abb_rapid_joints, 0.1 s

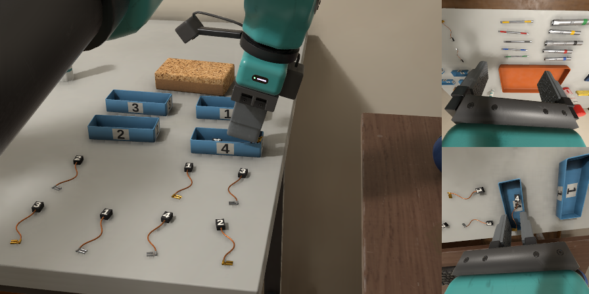R joints -3 64 57 -6 62 85, 794 -199 39, -4 26 -97, 98 19 1, 20. L joints -12 20 113 -25 54 28, 539 241 245, 0 0 -100, 0 100 0, 94. Camera 75 -432 432, 82 30 -49, 34 -94 -2
T_ROB_R: MoveAbsJ [-2.8,63.5,57.2,-5.8,62.1,85.1], vmax, fine, tool0;
T_ROB_R: g_MoveTo 20.0;
T_ROB_L: MoveAbsJ [-12.3,20.2,113.3,-24.6,53.6,28.2], vmax, fine, tool0;
T_ROB_L: g_MoveTo 94.0;

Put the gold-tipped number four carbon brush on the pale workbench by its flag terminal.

T_ROB_R: MoveAbsJ [-1.8,63.5,56.2,-2.9,63.4,82.6], vmax, fine, tool0;
